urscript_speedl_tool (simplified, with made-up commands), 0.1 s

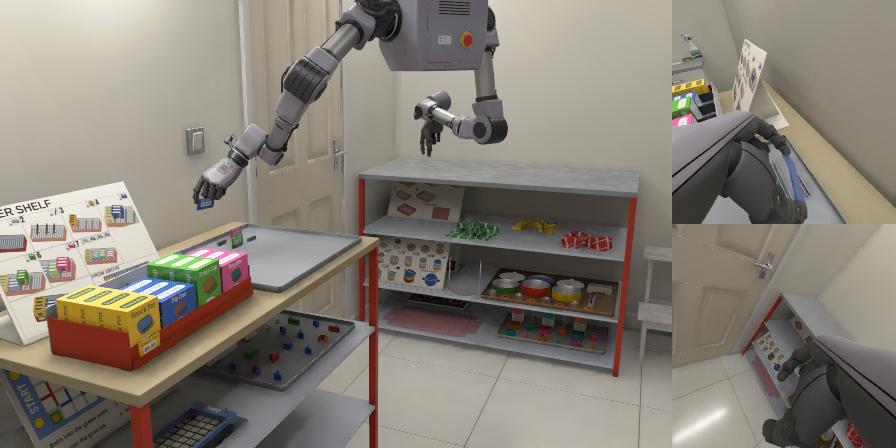R 349 339 2459, 0 100 0, -8 0 100, 31, tips 15 15 124, 23 77 125, 5 43 74, -11 40 66, -27 38 59. L -382 380 1823, -36 88 31, 58 -5 82, 38, tips 15 -10 124, 24 -81 126, 5 -44 69, -12 -41 61, -27 -38 55. Base. Camera 558, 0 25 97, 100 1 0

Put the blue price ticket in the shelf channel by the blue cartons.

right: speedl(in_tool([0.000, 0.000, 0.000, 0.00, 0.00, 0.00]), a=5)
right: rq_move(173)
right: set_thumb([0.000, 0.000, 0.000])
right: set_index([0.000, 0.000, 0.000])
right: set_middle([0.000, 0.000, 0.000])
right: set_ring([0.000, 0.000, 0.000])
right: set_little([0.000, 0.000, 0.000])
left: speedl(in_tool([-0.002, -0.004, -0.017, 0.00, 0.00, 0.00]), a=5)
left: rq_move(194)
left: set_thumb([0.000, 0.000, 0.000])
left: set_index([0.000, 0.000, 0.000])
left: set_middle([0.000, 0.000, 0.000])
left: set_ring([0.000, 0.000, 0.000])
left: set_little([0.000, 0.000, 0.000])
set_base([0.000, 0.000, 0.00])
